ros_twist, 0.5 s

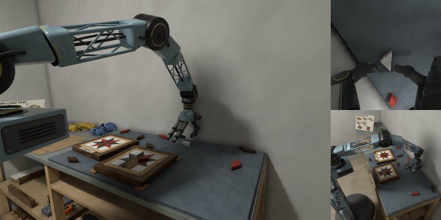R 862 -265 58, -4 3 -100, -80 60 5, 37, tips 0 -32 158, 30 123 158, 0 29 160, -30 122 159. Base. Camera -181 -535 420, 92 36 -17, 36 -93 -4

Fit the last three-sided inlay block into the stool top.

twist: {linear: {x: -0.003, y: 0.001, z: -0.035}, angular: {x: 0.00, y: 0.00, z: 0.00}}
gripper: {position: 0.038}
thumb: {thumb_x: 0.000, thumb_y: 0.000, thumb_z: 0.000}
index: {index_x: 0.000, index_y: 0.000, index_z: 0.000}
middle: {middle_x: 0.000, middle_y: 0.000, middle_z: 0.000}
ring: {ring_x: 0.000, ring_y: 0.000, ring_z: 0.000}
cmd_vel: {linear: {x: 0.000, y: 0.000}, angular: {z: 0.000}}
